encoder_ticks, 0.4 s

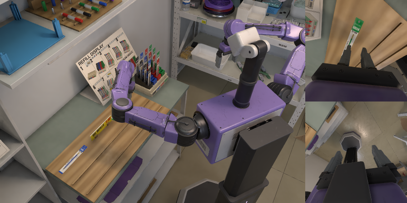R joints 151 50 58 119 -15 -110 93, 383 -182 297, 0 0 -100, 0 -100 0, 94. L joints 94 47 78 76 55 112 -48, 567 333 72, -13 14 -98, -65 -76 -2, 32. Torso joints 760. Base. Camera -520 662 1265, 62 -28 -73, -43 -90 -1
3761,2620,2709,3398,1875,801,3106,94,3116,2582,2934,2917,2672,3324,1498,32,760,0,0,2048

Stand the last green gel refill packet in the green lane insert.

3761,2620,2709,3398,1876,801,3106,94,3135,2481,2808,2787,2632,3388,1276,32,760,0,0,2048
